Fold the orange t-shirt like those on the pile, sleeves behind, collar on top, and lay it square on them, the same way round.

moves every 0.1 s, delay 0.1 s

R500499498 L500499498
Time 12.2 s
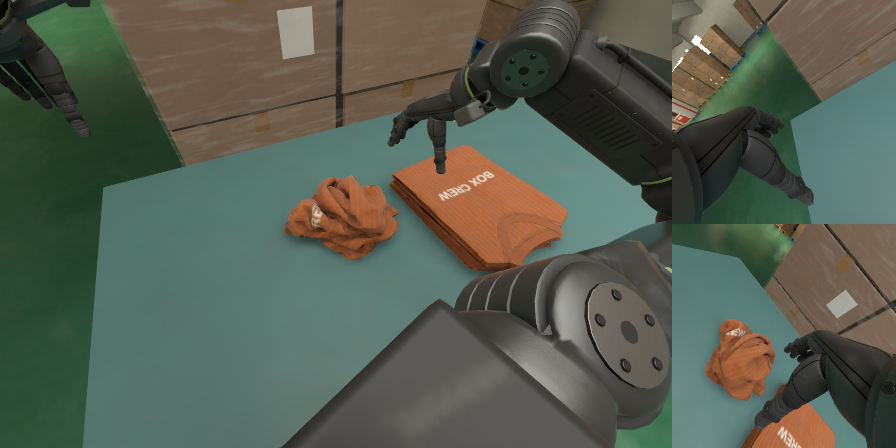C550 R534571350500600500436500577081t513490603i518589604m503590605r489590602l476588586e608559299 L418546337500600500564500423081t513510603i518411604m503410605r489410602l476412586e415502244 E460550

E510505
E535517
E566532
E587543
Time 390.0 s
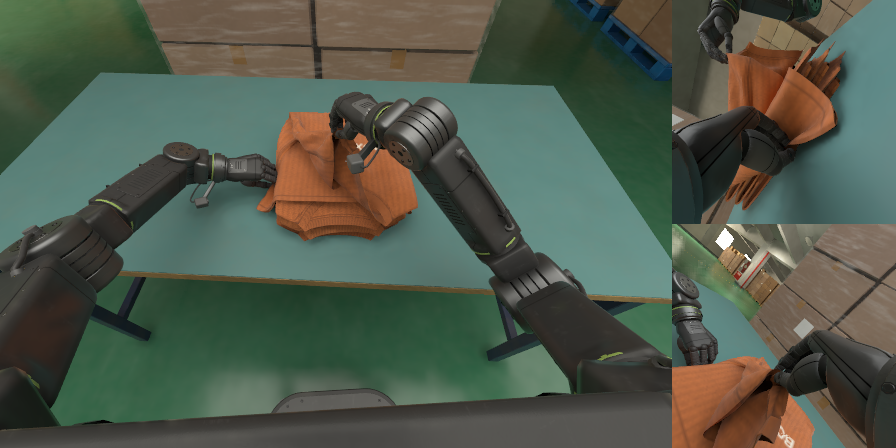C556 R502584362474586543455450574000t513538602i517547605m504546605r489540602l477543592e575602291 L462632374546583531412547505000t515464601i516451604m505459606r489457602l477456592e414583294 E497555

Lr500502500
Li500507498m500507497l500502500
Lt499490496r500502500
Lm501506497
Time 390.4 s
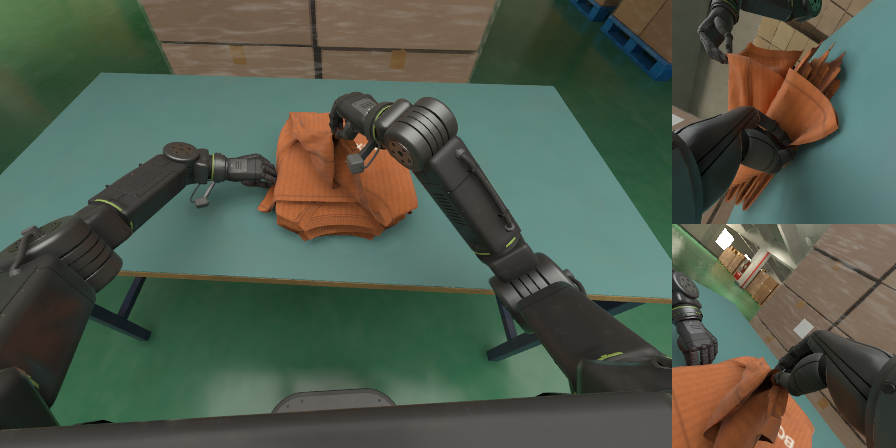C556 R502584362474586543455450574000t513538602i517547605m504546605r489540602l477543592e575602291 L462632373546583531412547505000t515463602i518451604m503462605r489460602l476459592e413583294 E497555

Li499507498
Ll500501500
hold
Lt500490496
hold
L500498499
L498494499
L496489498499501500500i500508497
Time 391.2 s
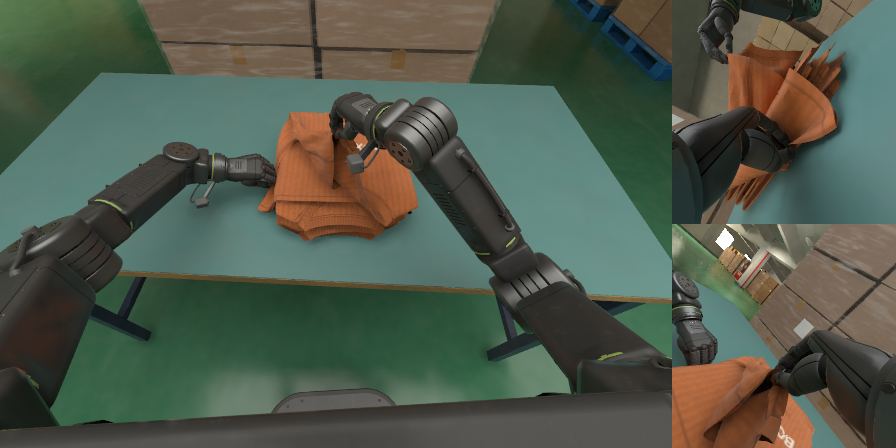C556 R502584362474586543455450574000t513538602i517547605m504546605r489540602l477543592e575602291 L462632373546583531412547505000t515463602i517451605m503464604r489461602l476460592e413583294 E497555

L494482498
L494477498498501501500
L496474499497500501500
L499472499495500502500
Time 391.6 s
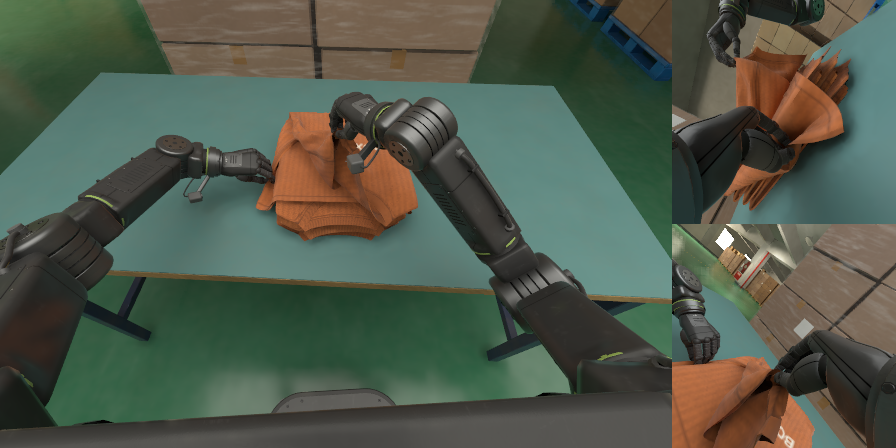C556 R502584362474586543455450574000t513538602i517547605m504546605r489540602l477543592e575602291 L460627373546584529412547506000t515463602i517451605m504465603r489461602l476460592e411580294 E497555

L501471499495500502500
L502471499494500502500
L502472499494500502500
L504472498494499502500
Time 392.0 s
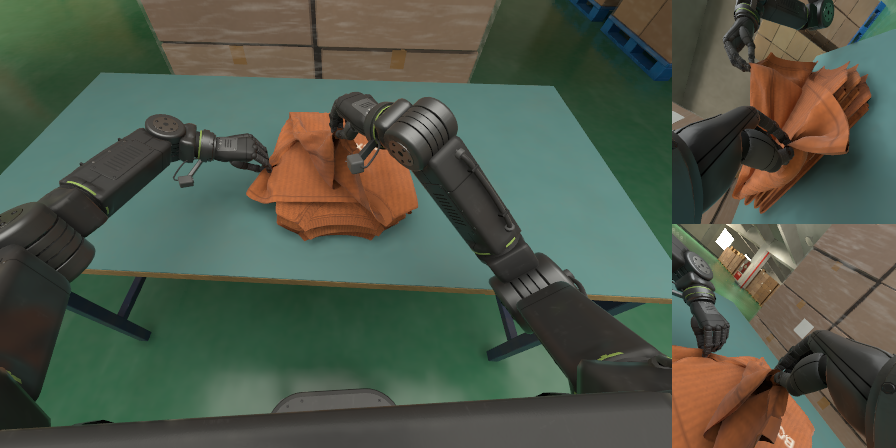C556 R502584362474586543455450574000t513538602i517547605m504546605r489540602l477543592e575602291 L460618373544586525411545503000t514461602i517451605m504466603r489461602l476460592e408575294 E497555

L508473498494498503500
L513473498494497504500
L518475498494496504500
L522480498494496504500e502483506
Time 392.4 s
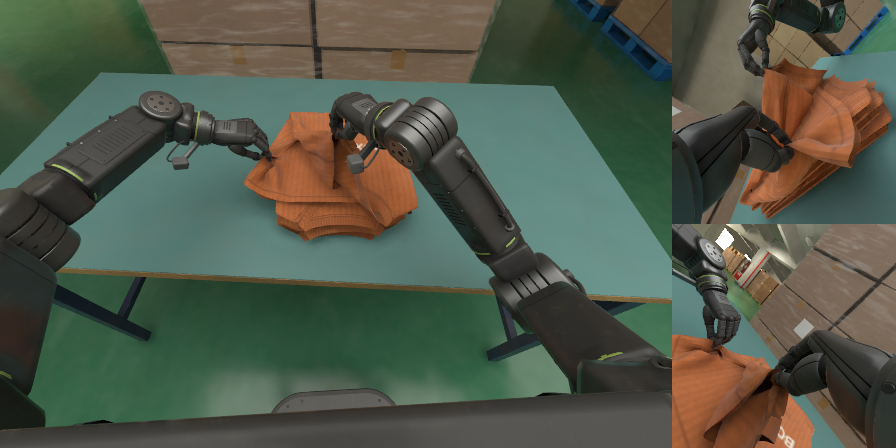C556 R502584362474586543455450574000t513538602i517547605m504546605r489540602l477543592e575602291 L462608373541589519409542498000t514461602i517451605m504466603r489461602l476460592e406570295 E497555

L525487497494495504500
L526493497494494505500
L528498497494492505500
L529500497494491506500
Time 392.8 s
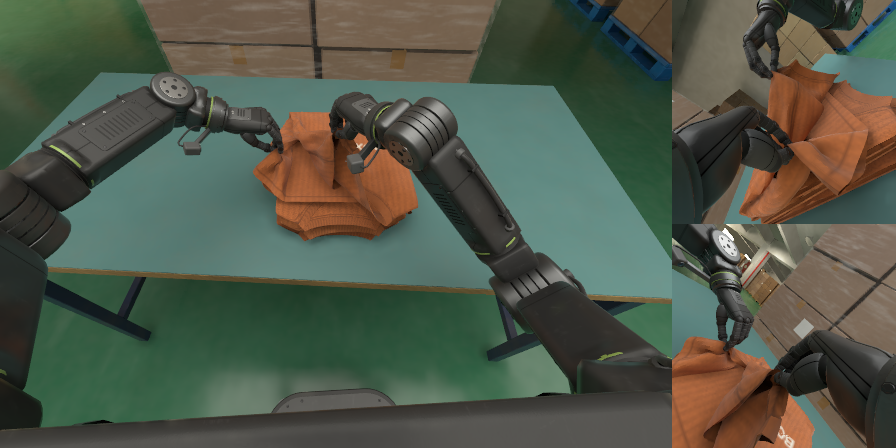C556 R502584362474586543455450574000t513538602i517547605m504546605r489540602l477543592e575602291 L470603372535593514407536489000t514461602i517451605m504466603r489461602l476460592e407565297 E497555

L528503497494491506500
L526506497495492506500t501490495i500509497
L524510497495492506500t500491496i500508497
L522514497496492505500
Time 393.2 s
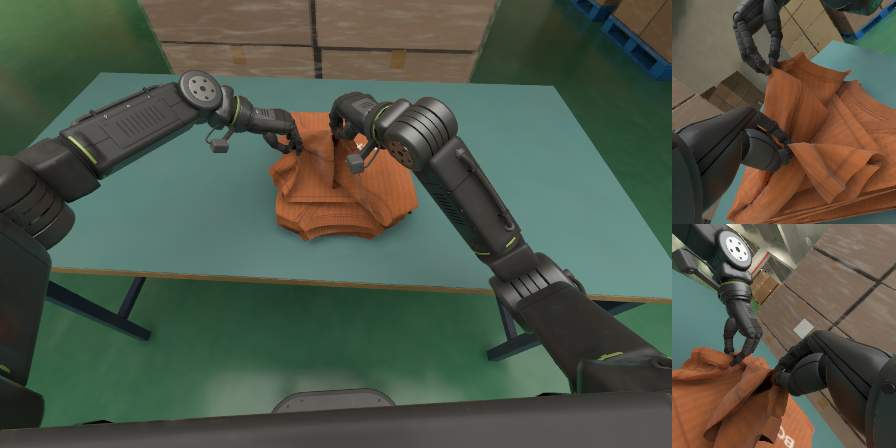C556 R502584362474586543455450574000t513538602i517547605m504546605r489540602l477543592e575602291 L479605372527596510407528477000t514461602i518451605m504466603r489461602l476460592e409562300 E497555

L518514497497494504500
L513512497498495503500t501489494i499510496m500502499e510497507
L507507498t501492496i499508497m500501499
Lm500501500
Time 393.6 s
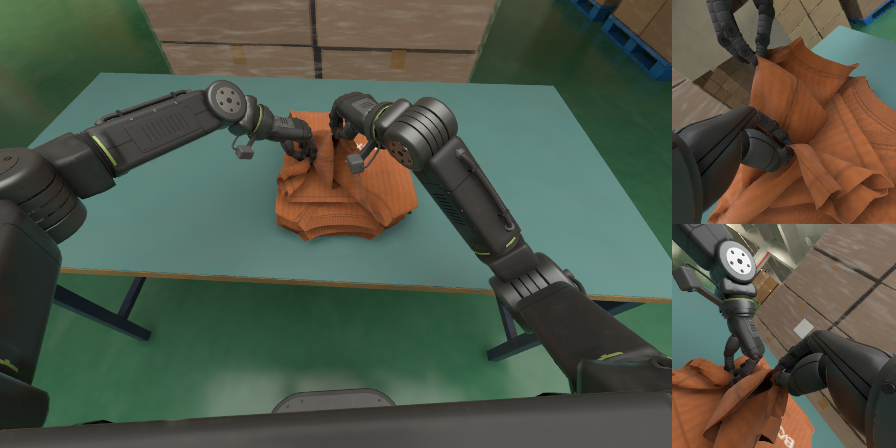C556 R502584362474586543455450574000t513538602i517547605m504546605r489540602l477543592e575602291 L485610371521598508408522469000t513460601i518451605m504466603r489461602l476460592e413561302 E497555

Lt501493497
hold
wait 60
L501503498499500501500
L502506497t501496499i499506498m500498500r500498500l500498500
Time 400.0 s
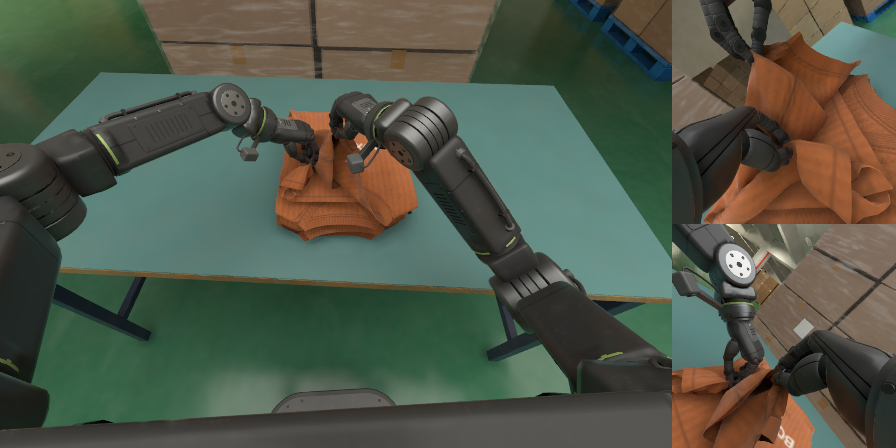C556 R502584362474586543455450574000t513538602i517547605m504546605r489540602l477543592e575602291 L486610371520598508408521467000t513460601i518451605m503466603r489461602l476460592e413560302 E497555

L503508497t500504501i500503499m499492501r500493500l500494501
L503507498t499509503i500501500m500487502l500491500
L502504498t499514503i500498500m500486502r500490500l500490500
Lt499511503i500500501m500492501r500494500l500494500
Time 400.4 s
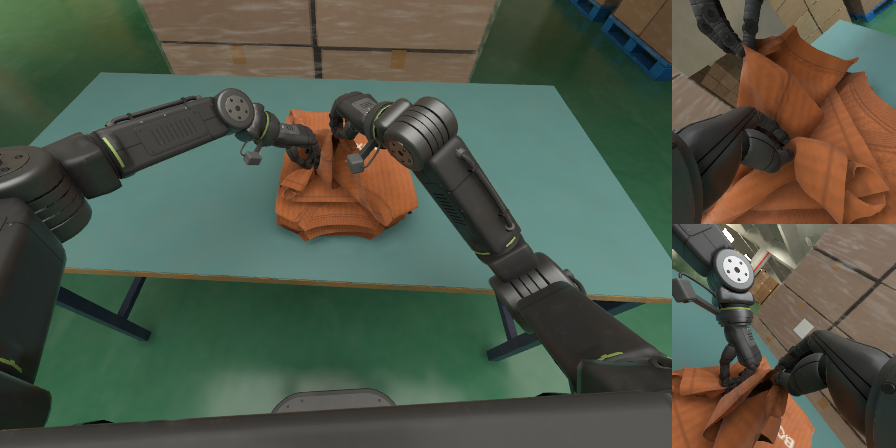C556 R502584362474586543455450574000t513538602i517547605m504546605r489540602l477543592e575602291 L486613371519598507408520467000t513465603i518451605m503457604r489455602l476453592e414561302 E497555

Lt500510501i500495500m500490500r500492500l500493500
Lt500505500r500494500l501494500
Lt500502500
Lm500498501
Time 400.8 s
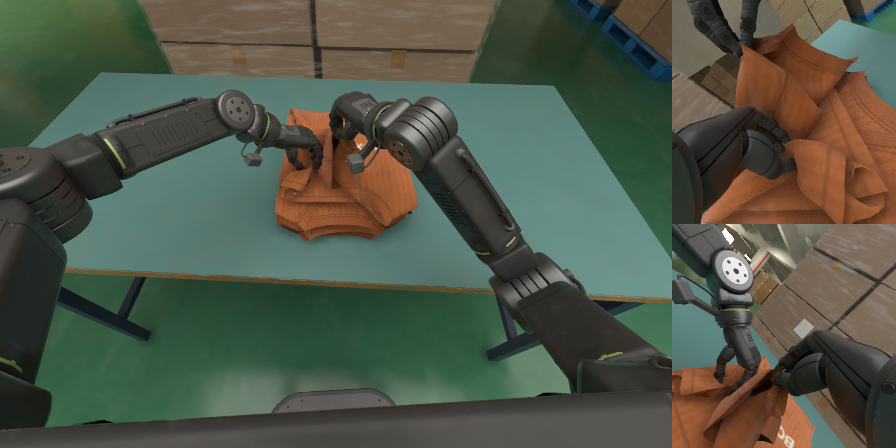C556 R502584362474586543455450574000t513538602i517547605m504546605r489540602l477543592e575602291 L487613370519598507408520467017t512476605i518446605m503446605r489446602l477445592e414561302 E497555

hold
Lt500502500i500498501m500498501r500498500l500498500
Li500498500m500497500
L500498499
Lm500499500
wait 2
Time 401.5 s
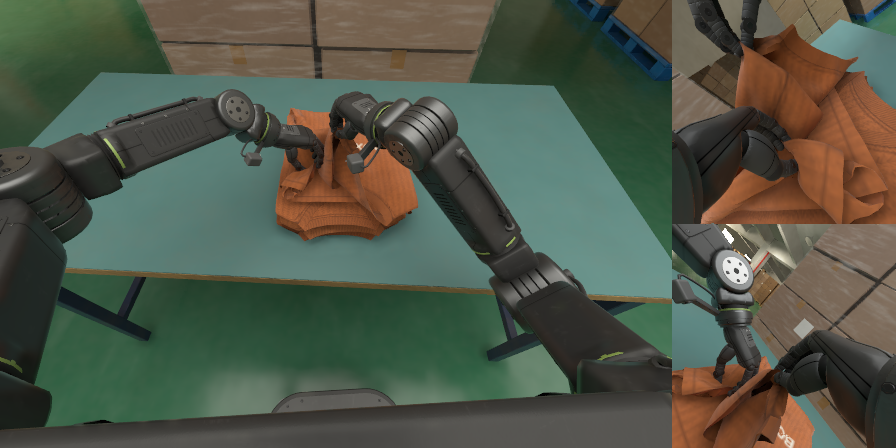C556 R502584362474586543455450574000t513538602i517547605m504546605r489540602l477543592e575602291 L487613370519598507408520467022t512478605i518443605m503443605r489443602l477442592e414561302 E497555

hold
L499491499500500499500t500501500r500499500l500499500
L498483499500500498500i500499500m500499500r500498500l500498500
L494474499501500497500
L489472498501501497500t500501500
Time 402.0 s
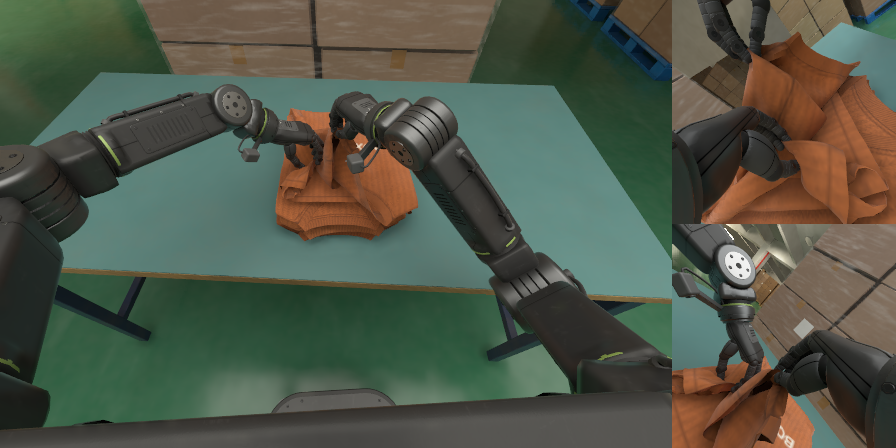C556 R502584362474586543455450574000t513538602i517547605m504546605r489540602l477543592e575602291 L486610371520598507408521467022t512478605i518443605m503443605r489442602l477441592e413561302 E497555

L481474498501502498500
L474478498500503499500t500501500i500499500m500499500
L467483498500504499500e486494492
L462486497500505500500l500499500
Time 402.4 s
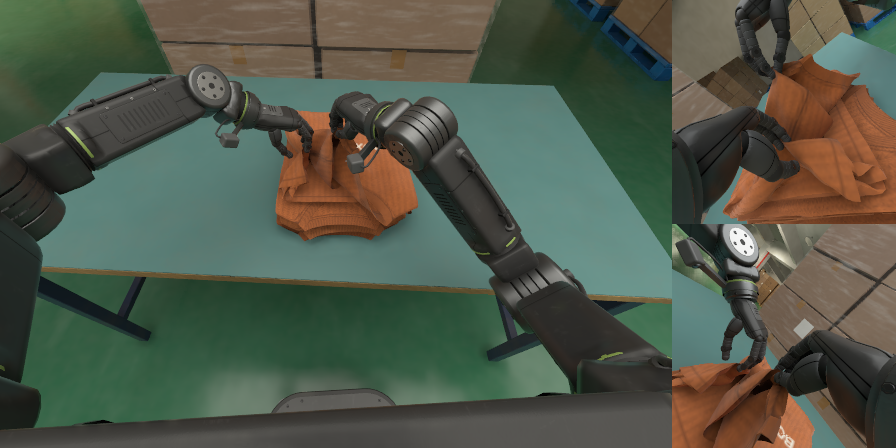C556 R502584362474586543455450574000t513538602i517547605m504546605r489540602l477543592e575602291 L479601370523597507408524470024t512479605i518442605m503442605r489441602l477440592e409558300 E497555

L458490496500505500500
L457492495500504500500t501501500m500499500r500499500
L458496494500504500500
L460499494500504500500i500499500
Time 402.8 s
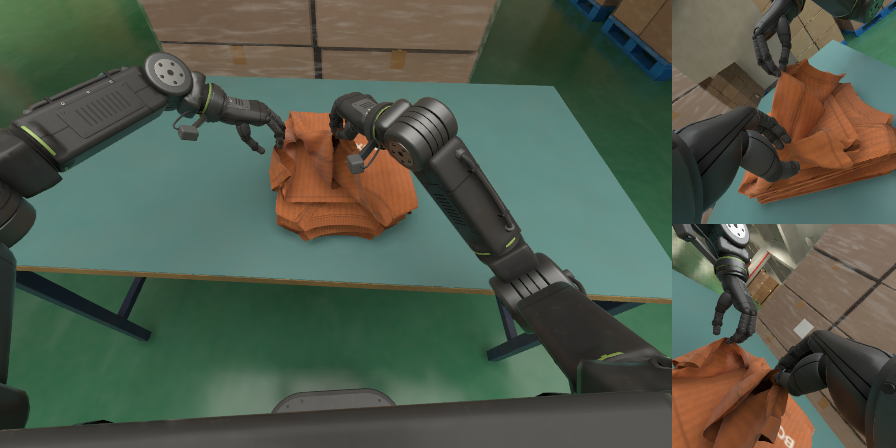C556 R502584362474586543455450574000t513538602i517547605m504546605r489540602l477543592e575602291 L465598369524597506406524475025t512480605i518441605m503441605r489441602l477439592e403557296 E497555

L461502493500505500500t500501500
L462503493500505500500l500499500e492501494
L462505493499504500500
L463506493499504501500
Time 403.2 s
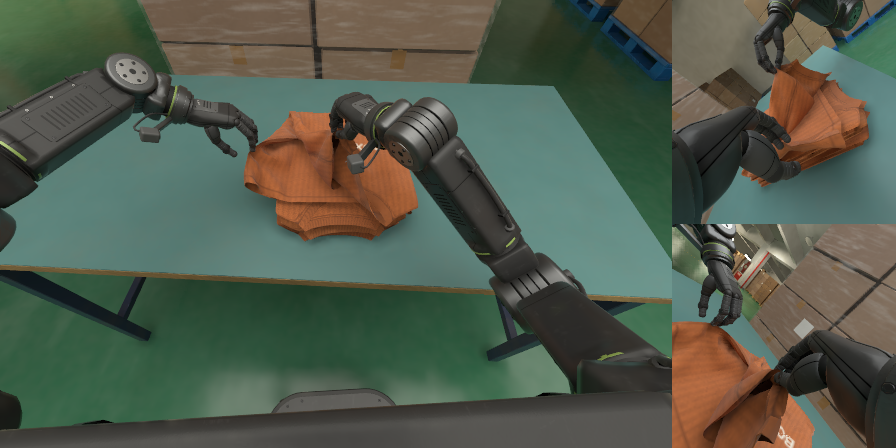C556 R502584362474586543455450574000t513538602i517547605m504546605r489540602l477543592e575602291 L451599367524597505405525480027t513480605i518441605m503441605r489441602l477439592e398558292 E497555

L469507493500503501500
L476506494500503501500
L486504496
hold
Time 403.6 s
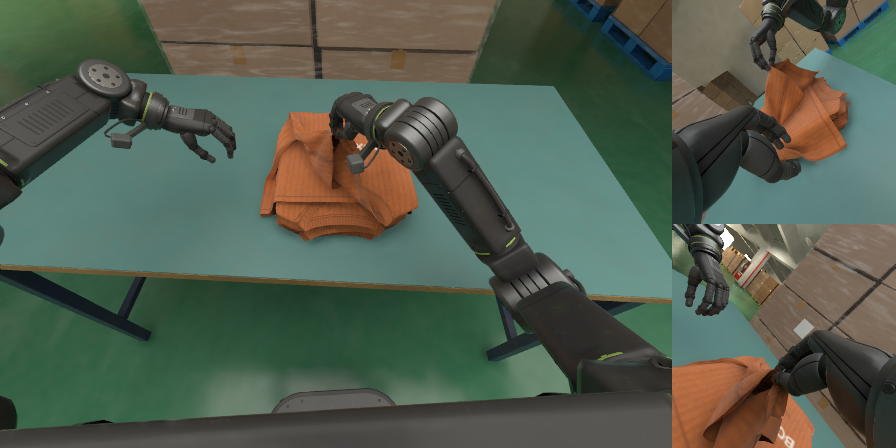C556 R503584362474586543455450574000t513538602i517547605m504546605r489540602l477543592e575602291 L441601366524597504404524483027t513481605i518441605m503441605r489441602l477438592e396559290 E497555

hold
L501499499500500500500
L501499499
L501500499500499500500t500501500m500499500r500499500
L503501498500496501500
L505503497499493502500i500499500l500499500
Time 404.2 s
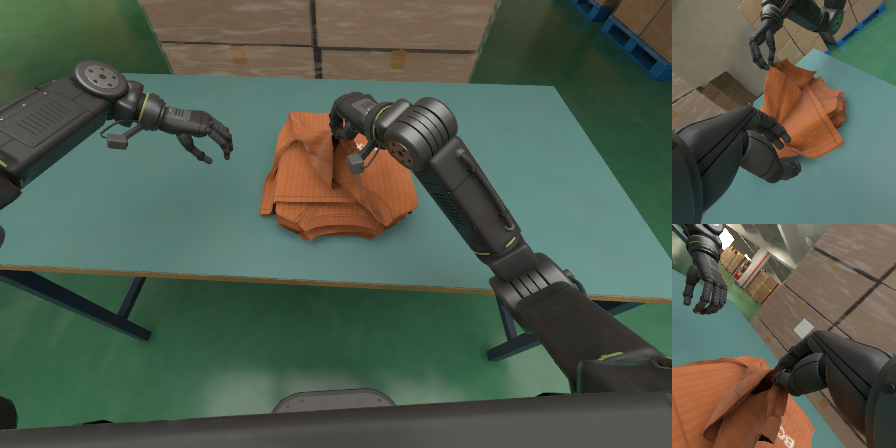C556 R502584362474586543455450574000t513538602i517547605m504546605r489540602l477543592e575602291 L440602365524597504404524484027t513481605i518441605m503441605r489440602l477438592e396559290 E497555

L508506495499488502500
L510509494498483503500t500501500m500499500r500499500
L511510494498480503500e488495489
L512511494498479503500t500501500i500499500l500499500
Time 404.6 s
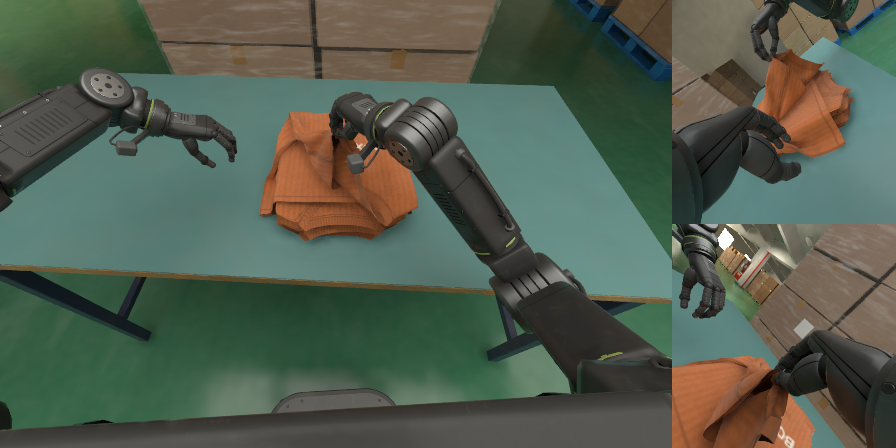C556 R502584362474586543455450574000t513538602i517547605m504546605r489540602l477543592e575602291 L442604365521598505407521471029t513481605i518440605m503440605r489439602l477438592e393559286 E497555

L512511495498479503500
L513511495498479504500t500501500m500499500r500499500l500499500
L513511495498480504500
L513511495498480504500t500501500i500499500l500499500
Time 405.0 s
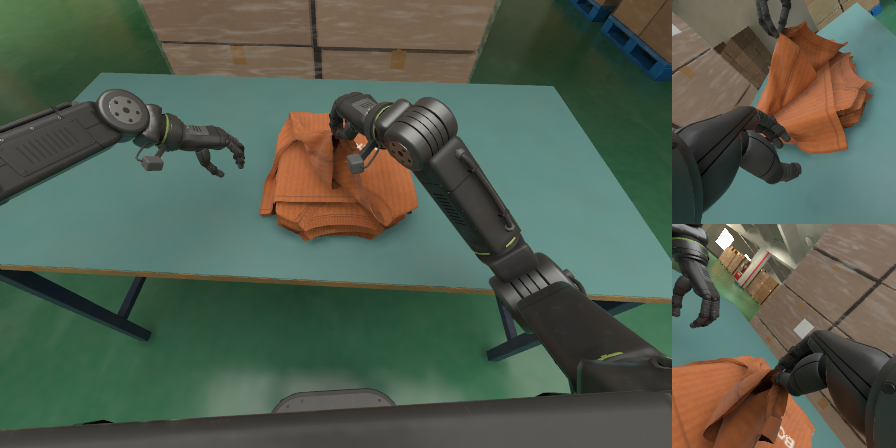C556 R502584362474586543455450574000t513538602i517547605m504546605r489540602l477543592e575602291 L445608363515599507416516448031t513482605i518439605m503439605r489439602l477437592e389557283 E497555

L512512496498480503500t500501500
L513512496498479503500t500501500m500499500r500499500l500499500e503485505
L513512496498479503500t500501500
L513512497498479503500
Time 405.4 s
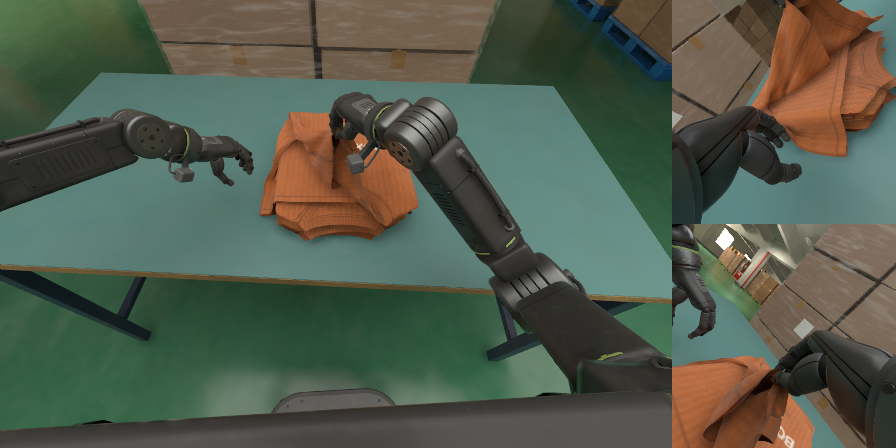C556 R502584362474586543455450574000t513538602i517547605m504546605r489540602l477543592e575602291 L449613362509599507431511429032t512483605i518438605m503438605r489438602l477436592e389553283 E497555

L514512497498479503500
L514512498497479502500
L515512498497479501500
L514512499497479501500
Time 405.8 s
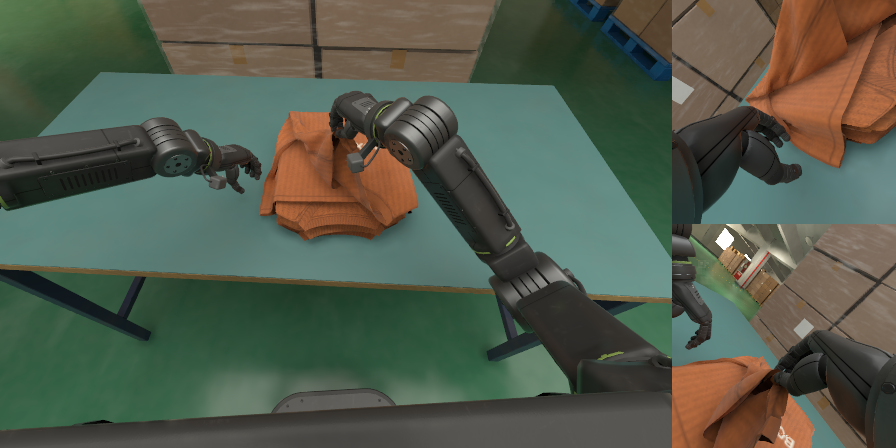C556 R502583362474586543455450574000t513538602i517547605m504546605r489540602l477543592e575602292 L453617361504600505450507413033t512484605i518438605m503437605r489437602l477436592e392551287 E497555

L513513499497479502500
L512515500497479502500
L511519499498482501500e517511514
L509522499498485501500e516512512
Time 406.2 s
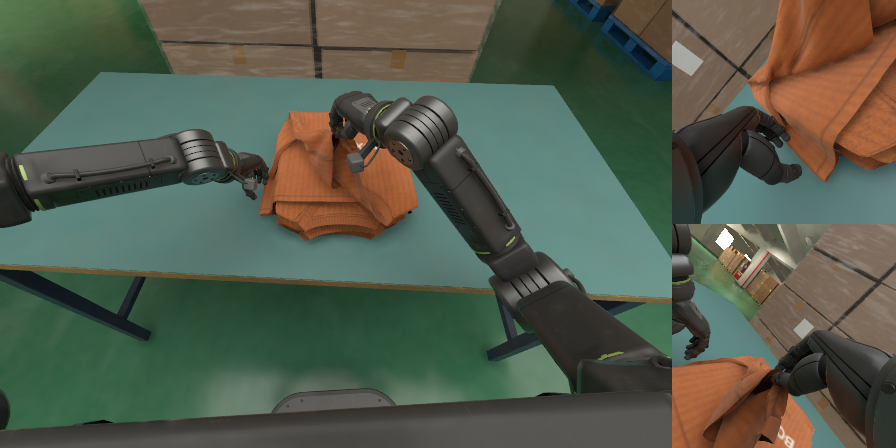C556 R502583362474586543455450574000t513538602i517547605m504546605r489540602l477543592e575602292 L458622361501600502473502404033t512484605i518438605m503437605r489437602l477436592e396555291 E497555

L505523499499491501500
L503521499
L501514499500499500500
hold
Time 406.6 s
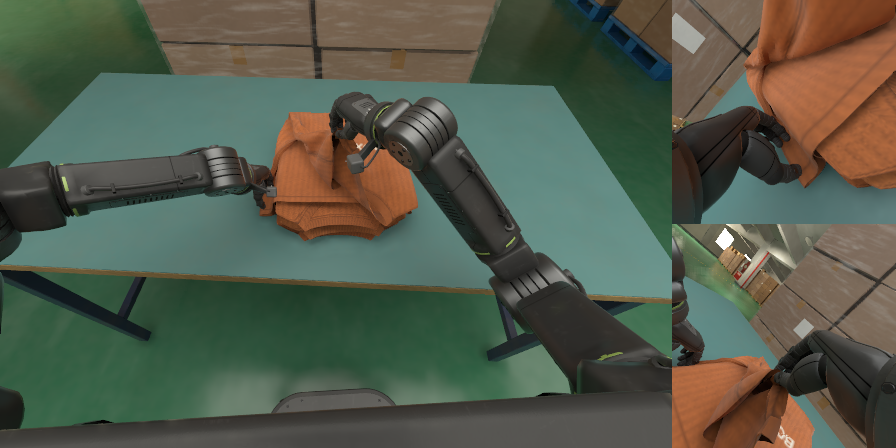C556 R502584362474586543455450574000t513538602i517547605m504546605r489540602l477543592e575602291 L460630361500600500487500401033t512484605i518438605m503437605r489437602l477436592e400560294 E497555

hold
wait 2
L501500499
L501501499
L501502499
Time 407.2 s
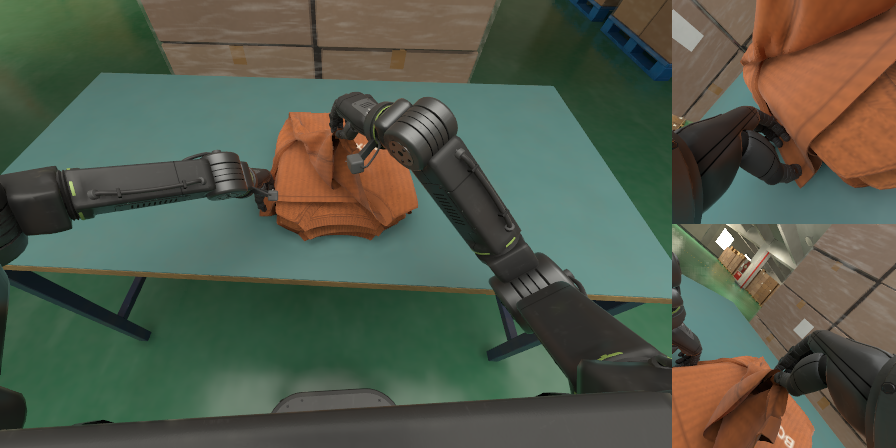C556 R502584362474586543455450574000t513538602i517547605m504546605r489540602l477543592e575602291 L460632361500600500487500401033t512484605i518438605m503437605r489437602l477436592e401561294 E497555

L500503499
L500503499
L500503499
L500503499t500497500i500501500m500501500r500504500l500504500
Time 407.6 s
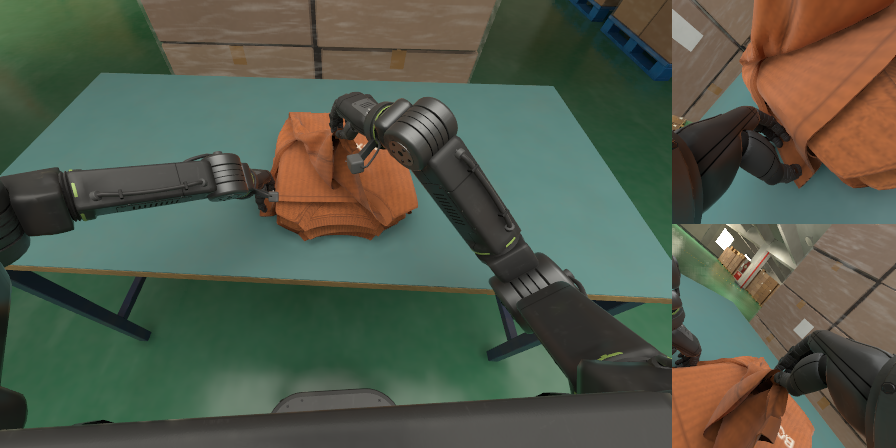C556 R502584362474586543455450574000t513538602i517547605m504546605r489540602l477543592e575602291 L460633361500600500487500401033t512484605i518438605m503438605r489437602l477436592e401561294 E497555

Lt501492499i499503500m501502500r500506500l500506500
Lt501488498i499506499m501503499
Lt501489498m500504499r500504500l500504500
L500502498t501489497i500507499m500504499r500503500
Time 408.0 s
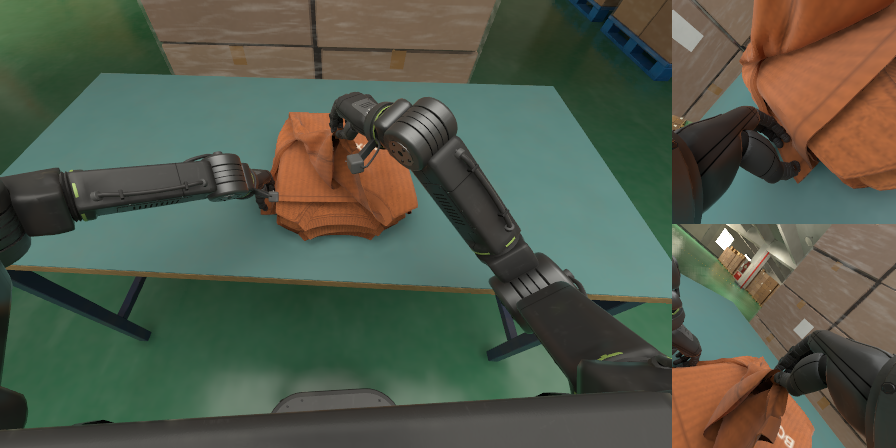C556 R502584362474586543455450574000t513538602i517547605m504546605r489540602l477543592e575602292 L460633362500600500487500401025t513478604i517440605m504439605r489442602l477441592e401561294 E497555

Lt500494499i500504500r500503500l500503500
Lt500494499i500505500m500503500
L500502498t500497500m500503500r500503500l500503500
Lt500496499i500505499m500503500l500503500
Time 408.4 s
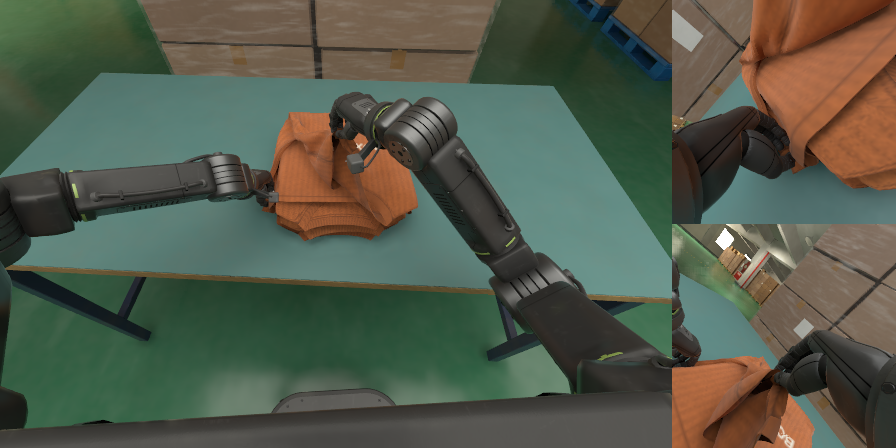C556 R502584362474586543455450574000t513538602i517547605m504546605r489540602l477543592e575602291 L460633361500600500487501401010t514468602i517446604m504444604r489446602l477444592e401562294 E497555

Lt500499500i500503500m500503500r500504500l500504500
Lt500499500i500503500
Lt500501500i500501500
Lt500495499i500504499m500503500r500502500l500502500
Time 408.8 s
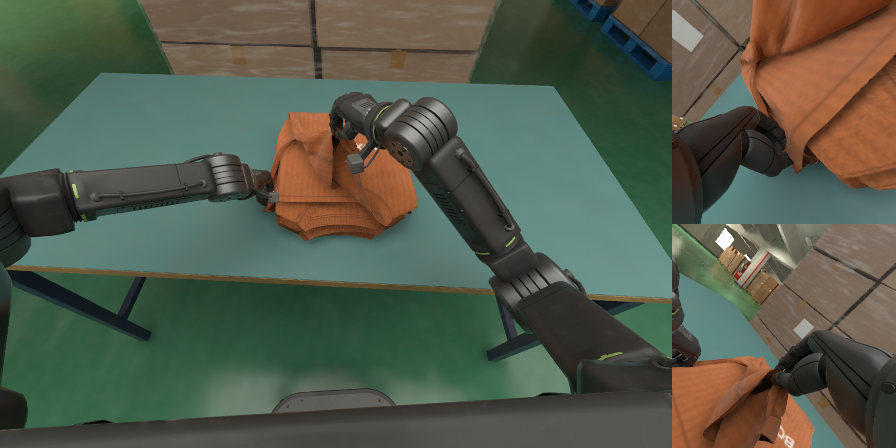C556 R502584362474586543455450574000t513538602i517547605m504546605r489540602l477543592e575602291 L460633361500600501487501401004t514465602i517449604m504447604r489450602l477448592e401562294 E497555

L500503499t500494498i500504499
Lt501488495i500507498m500504499
L500502498t502486493i500509497m500505498r500502500l500502500
L500502498t502480490i500512496m500507498
Lt502480489i499513495
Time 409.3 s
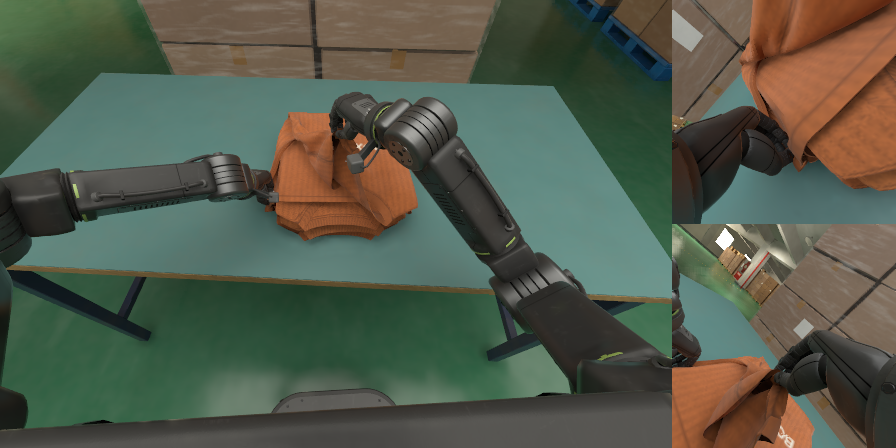C556 R502584362474586543455449574000t513538602i517547605m504546605r489540602l477543592e575602292 L460633362500600501487501401000t514463601i517451604m503450604r489452602l477450592e401562294 E497555

Lt503476486i499516493m501508497r500501500l500501500
Lm501508497r500502500l500502500
Lt503475485i499517493m500509496
Lt503475484
